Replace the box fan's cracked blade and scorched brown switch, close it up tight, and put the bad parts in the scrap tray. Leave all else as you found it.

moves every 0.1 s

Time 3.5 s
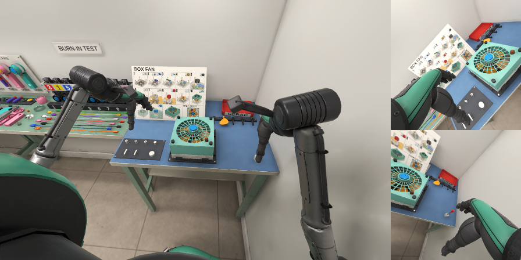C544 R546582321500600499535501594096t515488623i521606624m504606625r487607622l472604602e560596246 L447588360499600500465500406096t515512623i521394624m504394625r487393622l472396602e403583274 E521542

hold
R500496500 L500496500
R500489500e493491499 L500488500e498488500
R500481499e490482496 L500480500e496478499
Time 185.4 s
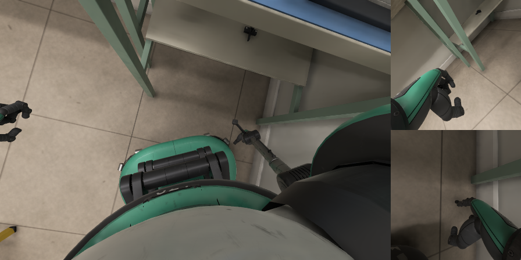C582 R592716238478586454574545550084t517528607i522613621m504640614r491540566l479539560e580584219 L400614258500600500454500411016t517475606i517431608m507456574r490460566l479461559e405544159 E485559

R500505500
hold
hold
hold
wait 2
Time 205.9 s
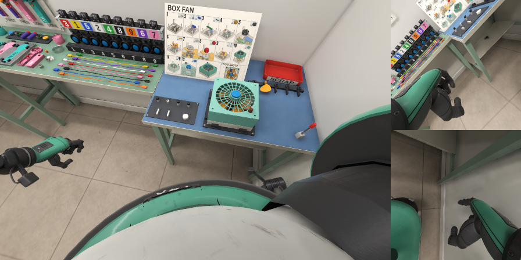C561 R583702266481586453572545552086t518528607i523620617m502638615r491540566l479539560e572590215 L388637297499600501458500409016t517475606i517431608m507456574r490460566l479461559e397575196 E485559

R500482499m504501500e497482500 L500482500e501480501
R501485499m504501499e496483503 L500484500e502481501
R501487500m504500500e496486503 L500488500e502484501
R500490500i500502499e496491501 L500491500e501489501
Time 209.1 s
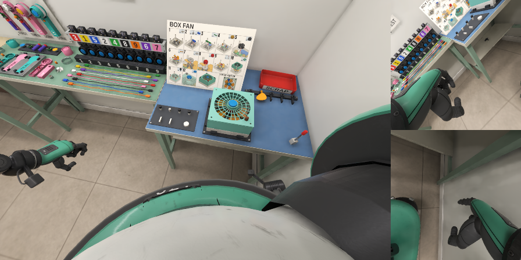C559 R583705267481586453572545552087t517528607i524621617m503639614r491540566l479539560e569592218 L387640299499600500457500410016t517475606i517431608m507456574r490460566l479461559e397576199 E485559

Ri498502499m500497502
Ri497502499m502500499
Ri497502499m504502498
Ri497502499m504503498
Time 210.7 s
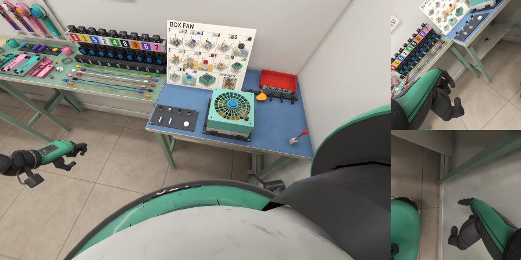C559 R583705267481586453572545552087t517528607i523620617m502639614r491540566l479539560e569592218 L387640299499600500457500410016t517475606i517431608m507456574r490460566l479461559e397576199 E485559

Ri497502499m504502498
Rm504501499
Rm503499501
Ri500502499m502496503
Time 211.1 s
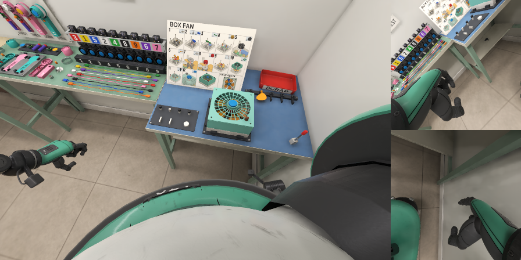C559 R583705267481586453572545552089t517528607i521620617m505643611r491540566l479539560e569592218 L387640299499600500457500410016t517475606i517431608m507456574r490460566l479461559e397576199 E485559

Ri501502499m501495504
Ri502502499m500495504
Rm499495504
Rm499495503
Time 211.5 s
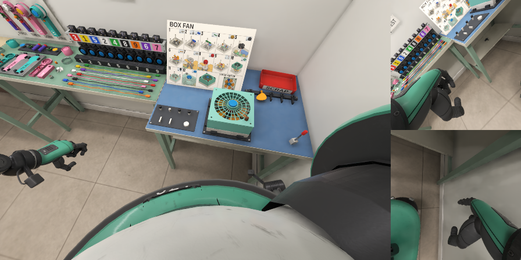C559 R583705267481586453572545552087t517528607i524620617m504639614r491540566l479539560e569592218 L387640299499600500457500410016t517475606i517431608m507456574r490460566l479461559e397576199 E485559

Ri498502499m500497502
Ri497502499m501499500
Rm503502499
Ri497502499m504503498 B499501496
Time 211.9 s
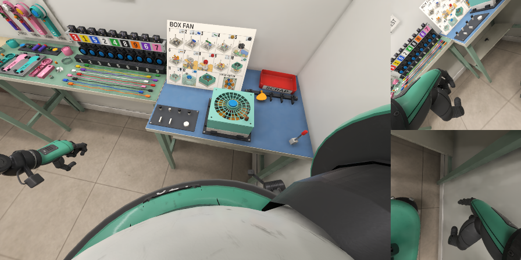C559 R583705267481586453572545552087t517528607i523621617m502639614r491540566l479539560e569592218 L387640299499600500457500410016t517475606i517431608m507456574r490460566l479461559e397576199 E485559

Ri497501499m504503498 B497503486
Ri497502499m504501499 B494507471
Rm503498501 B491511457
Ri500502499m501496503 B489514446
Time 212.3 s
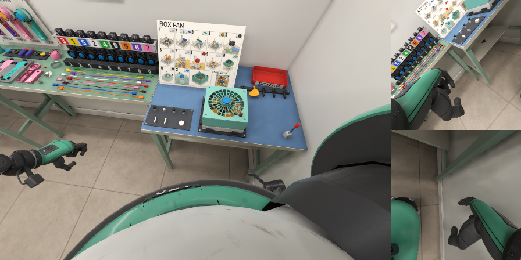C559 R583705267480586453572545552089t517528607i521620617m506643611r491540566l479539560e568592217 L387640299499600500457500410016t517475606i517431608m507456574r490460566l479461559e396576198 E485559

Ri501502499m499495504 B488515437
Ri502502499m498496503 B486517430
Ri502502499m498495503 B486518426
Ri501502499m499496503 B486518426
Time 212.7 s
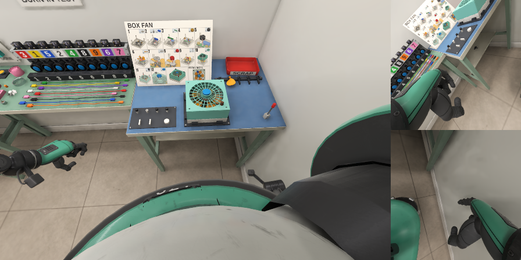C559 R583705267480586453572545552087t517528607i524621617m503639614r491540566l479539560e569592218 L387640299499600500457500410016t517475606i517431608m507456574r490460566l479461559e396576199 E485559

Ri500502499m501498502 B486517429
Ri498502499m503499501 B487516435
Ri497502499m504501500 B489514443
Rm504503498 B491511454
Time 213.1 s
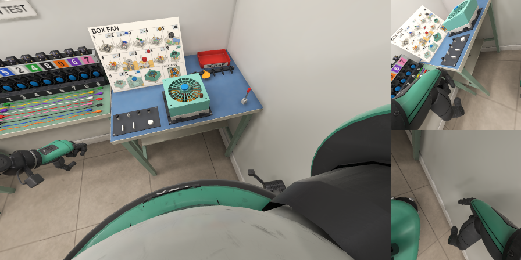C559 R583705268481586453572545552087t517528607i524621617m503638615r491540566l479539560e569592218 L387640299499600500457500410016t517475606i517431608m507456574r490460566l479461559e397576200 E485559

Ri497502499m504503498 B493508467
R500500501i497502499 B496504482
Ri497502499
hold
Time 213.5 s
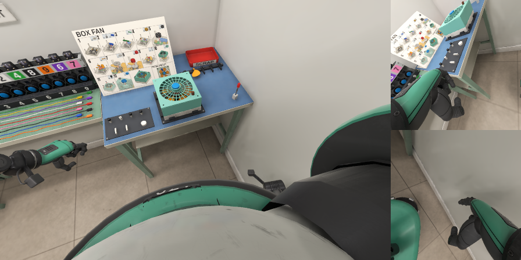C559 R583705268481586453572545552090t517528607i522621617m505643611r491540566l479539560e569592218 L387640299499600500457500410016t517475606i517431608m507456574r490460566l479461559e397576199 E485559

Rm501497502
Ri500501499m500496503
Ri501501500m499495504
Ri502501500m499495504
